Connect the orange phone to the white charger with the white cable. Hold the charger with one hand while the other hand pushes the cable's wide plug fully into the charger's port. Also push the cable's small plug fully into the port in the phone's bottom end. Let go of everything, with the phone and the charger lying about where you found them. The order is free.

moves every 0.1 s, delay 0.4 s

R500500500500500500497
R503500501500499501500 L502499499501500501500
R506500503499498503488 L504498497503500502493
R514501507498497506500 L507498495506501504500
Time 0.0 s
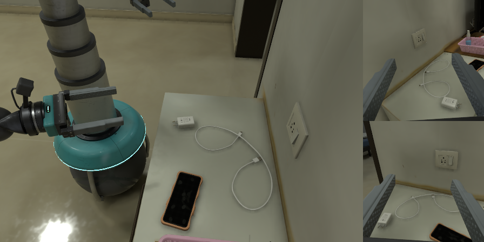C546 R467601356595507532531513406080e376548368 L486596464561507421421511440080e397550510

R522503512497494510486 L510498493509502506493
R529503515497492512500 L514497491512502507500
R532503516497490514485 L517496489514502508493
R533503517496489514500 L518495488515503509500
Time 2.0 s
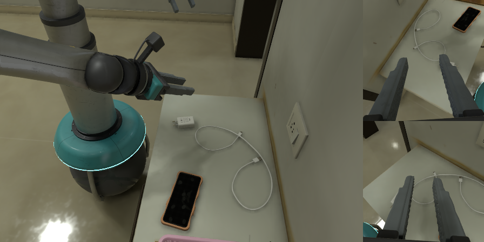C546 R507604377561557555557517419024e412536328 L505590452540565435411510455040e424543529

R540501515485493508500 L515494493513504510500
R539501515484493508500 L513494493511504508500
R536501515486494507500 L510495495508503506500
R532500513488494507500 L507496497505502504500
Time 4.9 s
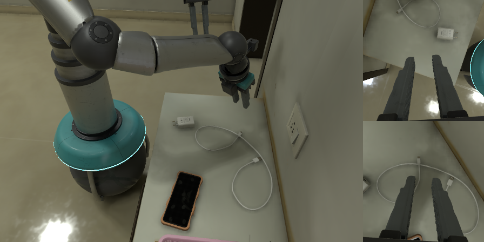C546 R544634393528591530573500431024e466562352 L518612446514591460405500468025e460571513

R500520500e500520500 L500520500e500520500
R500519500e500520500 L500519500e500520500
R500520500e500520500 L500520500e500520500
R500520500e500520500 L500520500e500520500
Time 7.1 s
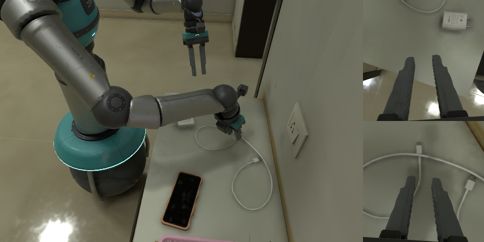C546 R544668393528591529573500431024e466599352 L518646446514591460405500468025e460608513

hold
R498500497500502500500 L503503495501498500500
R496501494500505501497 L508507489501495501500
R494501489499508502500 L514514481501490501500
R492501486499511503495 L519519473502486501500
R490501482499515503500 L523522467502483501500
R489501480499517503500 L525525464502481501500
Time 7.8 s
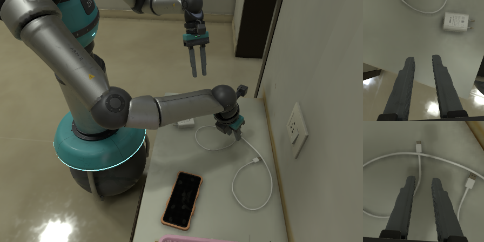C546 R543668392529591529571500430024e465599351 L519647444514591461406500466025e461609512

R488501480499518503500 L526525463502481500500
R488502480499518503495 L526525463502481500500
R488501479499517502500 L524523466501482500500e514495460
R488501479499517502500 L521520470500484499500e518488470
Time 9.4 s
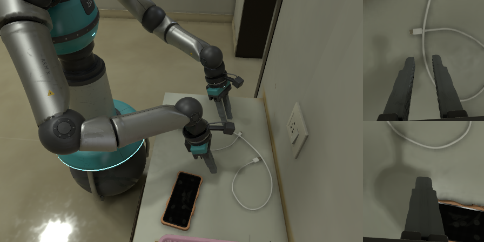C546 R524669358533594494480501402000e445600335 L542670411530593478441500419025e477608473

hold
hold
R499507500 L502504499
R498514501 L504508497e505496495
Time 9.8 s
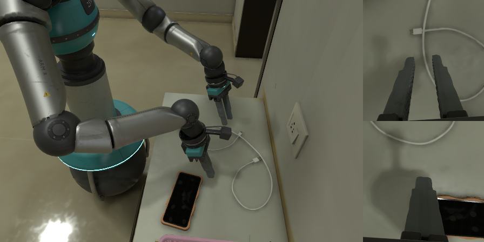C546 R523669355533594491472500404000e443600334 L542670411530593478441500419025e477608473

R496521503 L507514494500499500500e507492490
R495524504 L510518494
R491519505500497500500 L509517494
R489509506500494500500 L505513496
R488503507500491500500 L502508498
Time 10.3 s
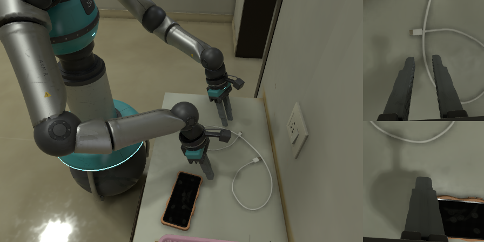C546 R522672355533594491472500404000e442601335 L543672410530593478441500419025e478608472

R487502508500489500500 L501505499500500500475
R487501507500488500500
R488501506500489500500
R491501505500491500500 L500501499
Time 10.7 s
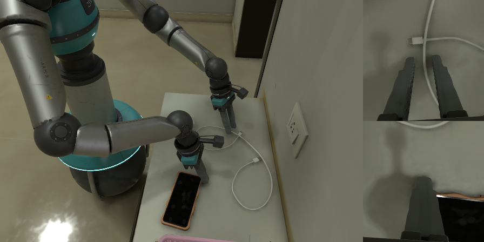C546 R519679358533594492476500403000e440603336 L546679408530593478442500419025e480605465

R494500503500494501500
R498497502500497501500
R502493500
R507487500
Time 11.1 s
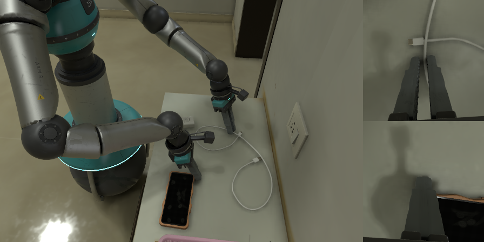C546 R514680361535594498493500400000e437601333 L547680408530593478442500419006e480604463

R509483499
R507486499
R504491500
R503495500
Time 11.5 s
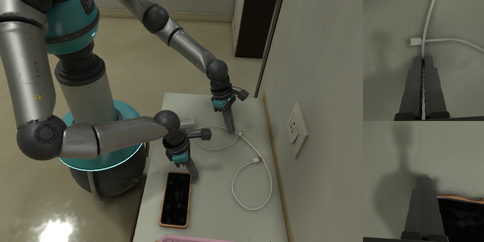C546 R513678362534594500499500400000e436600332 L547680408530593478442500419003e480604463

hold
hold
hold
L500496499
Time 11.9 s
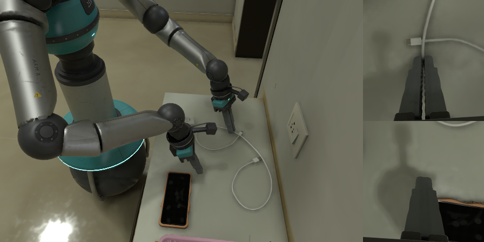C546 R515672362534594500499500400000e438598331 L547680408530593479442500419003e480604463

L502491500499501500500
L508489507499503499500
L515489513499505499500
L520494518499506499500
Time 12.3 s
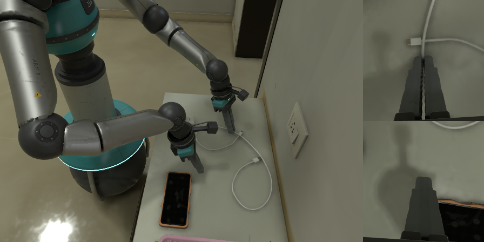C546 R516672361534594500499500400000e438598331 L547680408530593478442500419003e480604463

L522499520499506499500
L519505516499505498500
L513509510499504498500
L507510505
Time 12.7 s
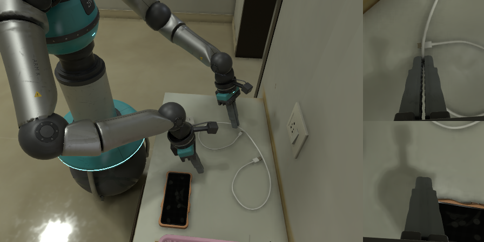C546 R516672361534594500499500400000e438598331 L551675411530592475437500422003e481603467

L503509502500501500514
hold
hold
hold
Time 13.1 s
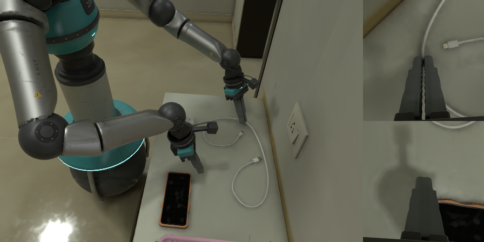C546 R516672361534594500499500400000e438598331 L558678418530591472432500427003e485599465

R500500501 L500501501
R503500503500498500500
R506500507500495500510 L500499499
R510499512500491501507 L500495500
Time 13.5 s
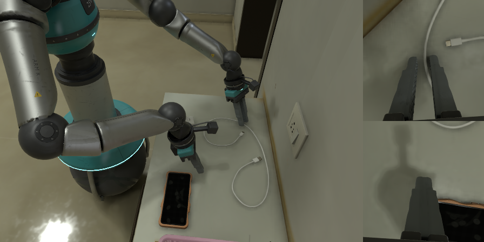C546 R516672361534594500499500400000e438598331 L559680418530591472431500427017e485597461

R514498517500488501508 L497489502
R518499520500486501500 L492482505
R518499521501485501504 L487477507500501500503
R518498522501485500500 L479477510
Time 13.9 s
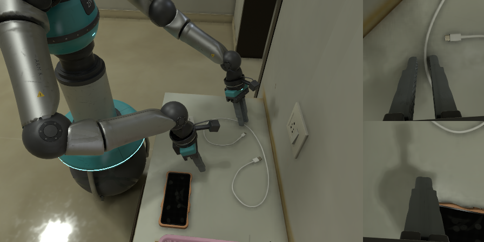C546 R517672364534594501504500400003e439599332 L559679418530591472432500427017e485597461

R519498522501484500500 L469479512500502500500
R520498523500484499503 L462481515
R521498524501483499500 L460481516499502500500
R520498525501482499503 L458481516499503500500
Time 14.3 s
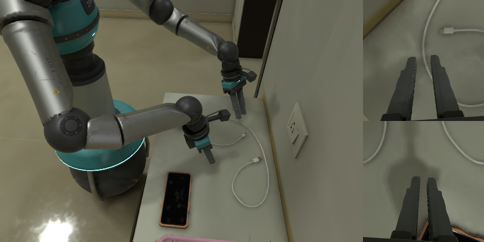C546 R525671372531595509526501403010e447600336 L555671421530591472431500427020e483601474

R521498524501483498500 L458481516
R521498524501483498504 L461481516500503501503
R521498524501483497500 L465483514
R520497523501483497500 L472487511499502500500
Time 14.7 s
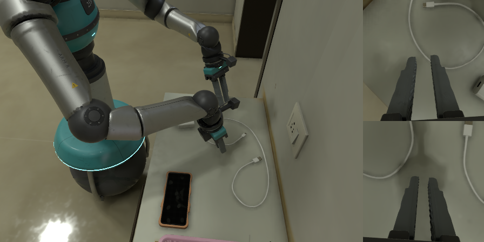C546 R534671383528594518549502413016e456600343 L538662428530591471430501429020e476606494

R518498521502485497500 L481491507
R514499517501488497503 L490495504
R509499511501492498500
R506499506500496499500
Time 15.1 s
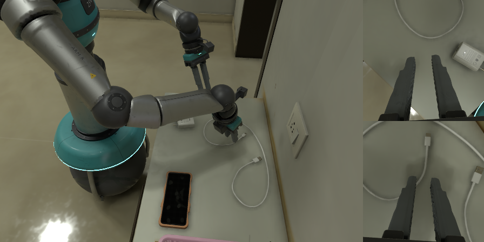C546 R543670394526593527570501429020e466599352 L522654434529591470427501431023e468606508

hold
R500500500 L500500499
hold
hold
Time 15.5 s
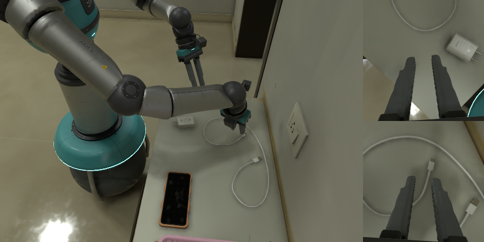C546 R548669401524591533581500441023e472598360 L518653436529591469427500432023e465605512

R502503501500502500500
R504507502500505500500
R507513503500509500500
R510517504500512500500
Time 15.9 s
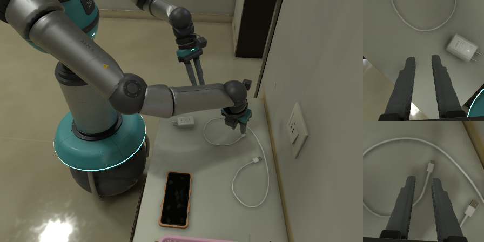C546 R549669401524591533581500441023e472597360 L518653436529591469427500432023e465605512

R511519505500510500500
R509517505500507499500
R506512503
R503508502500501500500
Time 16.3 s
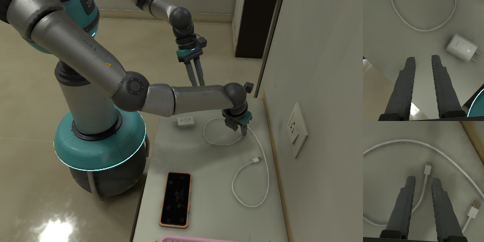C546 R551673402527591530575500434023e473598363 L518653436529591469427500432023e466605512

hold
hold
hold
R500500500500500500477
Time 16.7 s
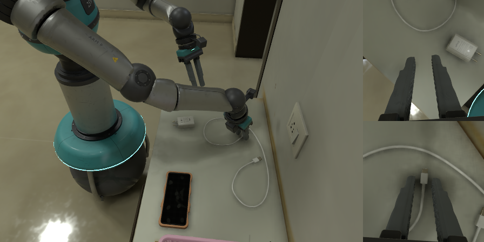C546 R554680403530591528569500427023e476599372 L518653436529591469427500432023e466605512

hold
hold
hold
hold
hold
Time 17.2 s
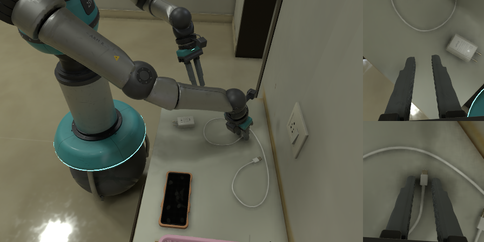C546 R554681404529591528569500427020e476599374 L518653436529591469427500432023e466605512

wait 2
R500494500
R500487500
R499479498500503500500
R497474495500507501500
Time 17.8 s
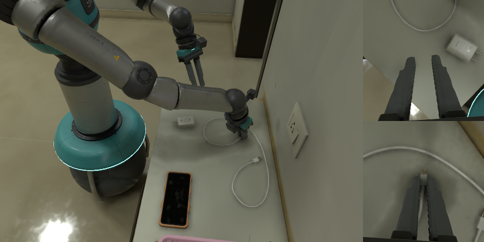C546 R555681404530591528569500427010e476599374 L518653436529591469427500432023e466605512

R495482491500512502500
R494493489499516502500
R493498488499518501500
R494498487500518501500
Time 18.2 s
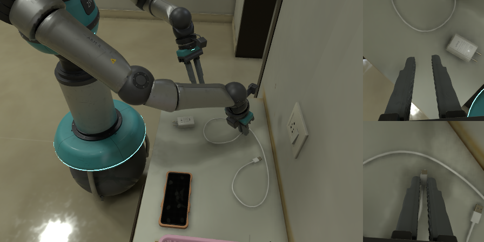C546 R554673403530591527566500425010e475598369 L518653436529591469427500432023e466605512

R494499487500518501500
R495498488500518500500
R494498487500518500500
R493499488500518500500
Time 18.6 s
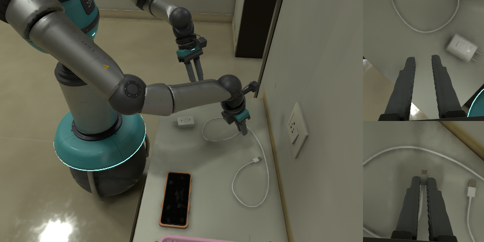C546 R552670398534592518546500411010e472599361 L518653436529591469427500432023e466605512

R493499489500519500500
R493499491500519499500
R492500493500518499500
R491501494500518500500
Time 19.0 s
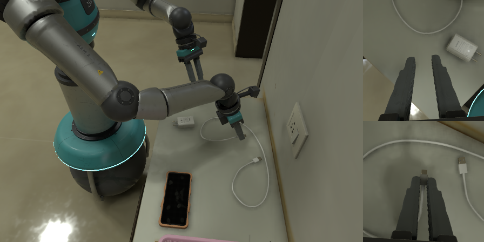C546 R549669392537593508520500402010e468600358 L518653436529591469427500432023e466605512

R492501494500518500500
R491501496500518500500
R490502497500518500500
R490502499500518500500e502500502
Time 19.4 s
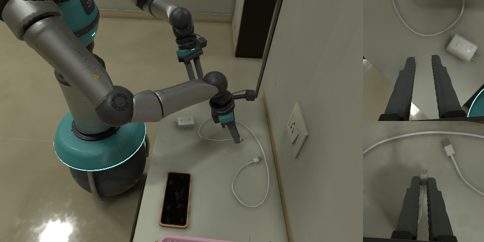C546 R545669388538592497492500400010e465603356 L518653436529591469427500432023e466605512

R490503499500518500500e505496501
R490502499500518500500e505497502
R490502501500518500500e505498504
R489504501499518500500e505498505
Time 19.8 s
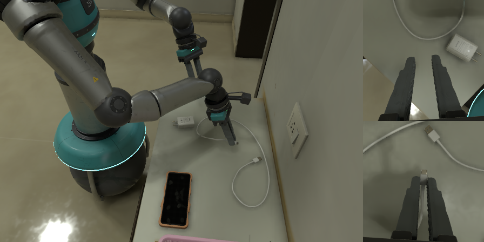C546 R541669387536592487465500406010e464605358 L518653436529591469427500432023e466605512

R490507500499517499500e504498506
R491511500499515498500e504499506
R494518500500509499500e504499506
R498522500500504500500e503499506
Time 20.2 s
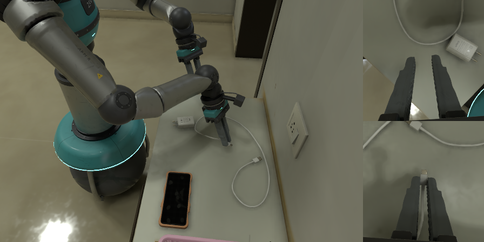C546 R537671387531592477441500419010e466604359 L518653436529591469427500432023e466606512

R500517500e504499505
R500510501500500500511e503499503
R500504500
hold
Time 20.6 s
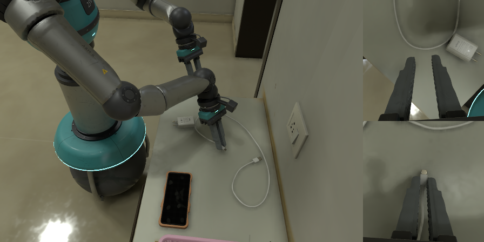C546 R534677387528591470427500431010e468603362 L518653436529591469427500432023e466605512

hold
hold
hold
hold
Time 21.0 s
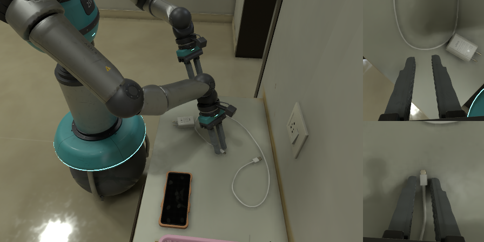C546 R534681387528591470427500432021e469603363 L518653436529591469427500432023e466606512

R499495500e503495496
R497487501e505490491
R495476501501499500500e503487484
R490471497501497501511
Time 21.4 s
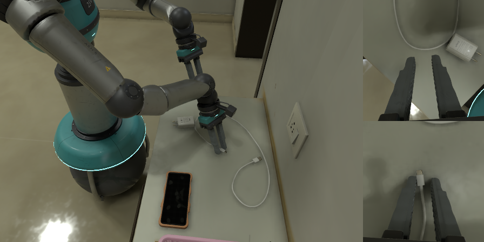C546 R534681387528591470427500432020e469603363 L518653436529591469427500432023e466606512

R483479481501492502500
R477490467502488502520
R473497459503486502500
R472500458503485502512 L500500499
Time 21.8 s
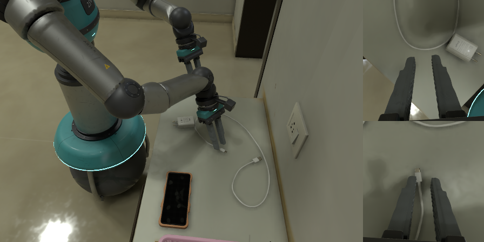C546 R532673387528592471428500431021e470599359 L518653436529591469427500432023e466605512

R473500458503485502500 L502502494
R473500458503485502511 L504504487
R473500457503485501500 L506507476
R473500457503485500510 L508510466
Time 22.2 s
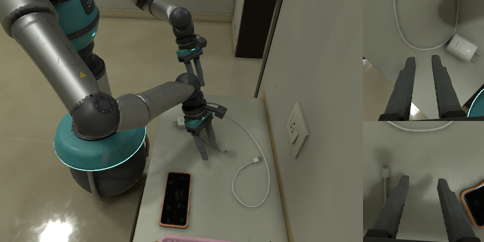C546 R522669372531593480442501419045e461594341 L518653436529591469427500432023e465605512

R473499457502485500500 L511513458
R473499458502485500508 L512514454499500499500
R475500461502486499500 L512514452
R478500466502487499503 L512514453
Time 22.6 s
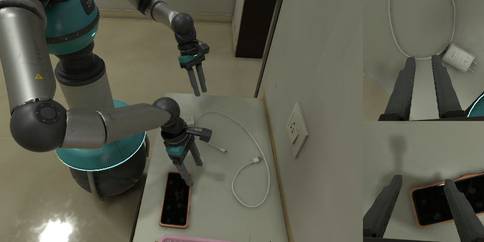C546 R510668354533594491462504408065e444584324 L520655428529591469427500432023e468607506

R484500475501491499500 L511513456
R491499484501494499500 L509512462499500499500
R496500493 L507509472
R499500498 L505505483
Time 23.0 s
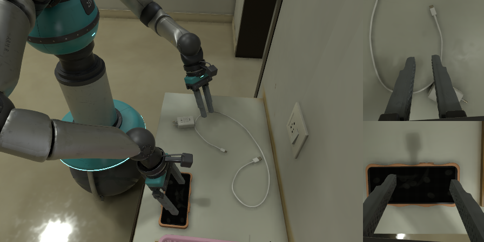C546 R498668336534594501483507402080e429572316 L525662407529590468427500432023e473611488

L503502493
hold
L500500500
hold
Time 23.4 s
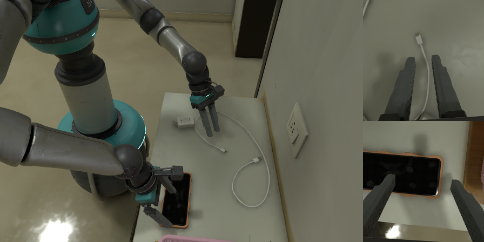C546 R495668330535593505491509401080e424567315 L529666393529590468427500432023e476609471

R501501500
R503505501 L501503500500498500500
R505511502 L503506499500496500500
R507518504 L505511496501493501500e502496489
R508522503 L508515494501489501500e505492484
R505519502 L511518494501487500500e504491480
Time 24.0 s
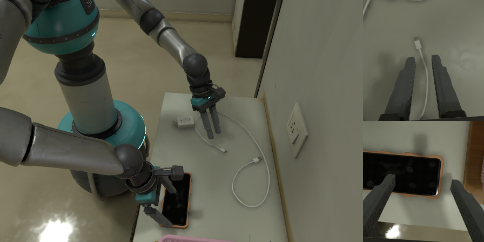C546 R495668330535594505491509401080e425567315 L529666391530590468427500432023e476609469

R501513501 L511519494500488500500e503491477
R499509500 L509517495500492500500e502491480
R499507499 L507515497500496500500e502491483
R498508499 L504510497e502493488
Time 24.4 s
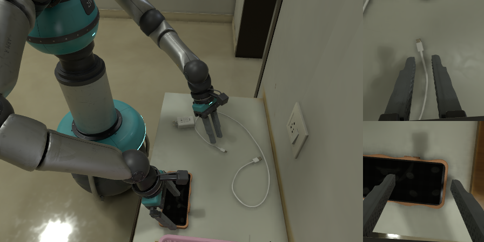C546 R498675331535594505491509401080e429573317 L532671390532590472434500424023e477607464

R498510499 L502506498e501496493
R498511499 Le502499497
hold
L501503500500500500477
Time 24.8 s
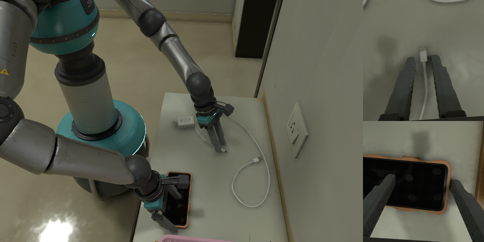C546 R498679331536593506491510401080e430575317 L536679388535591477445500417023e478603455

hold
hold
L500503498
hold
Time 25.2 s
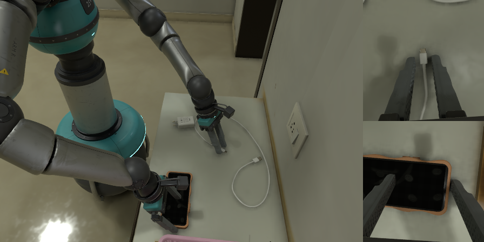C546 R498679331537593507491511401080e430575317 L536680388535591477445500417023e478602453

hold
L500497499
L499490499500501501500
L494483498501505501500e510494515
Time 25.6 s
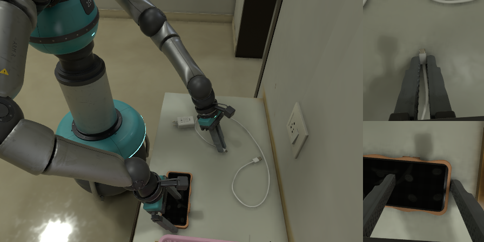C546 R498679331537593508491512401080e430575317 L536680388536590477445500416010e478602453

L489481498501509501500
L484486497501513501500
L480493496501517502500
L479496496501518502500
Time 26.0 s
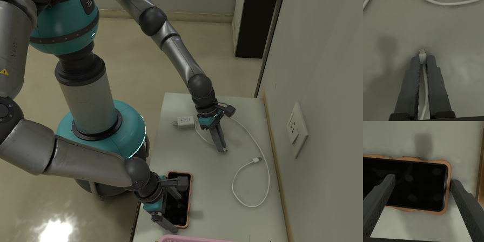C546 R498679331537593508491512401080e430575317 L536678387535591476445500417010e479602455

L479497496500518501500
L479497496500518500500
L479496495499518500500
L479497495499518500500
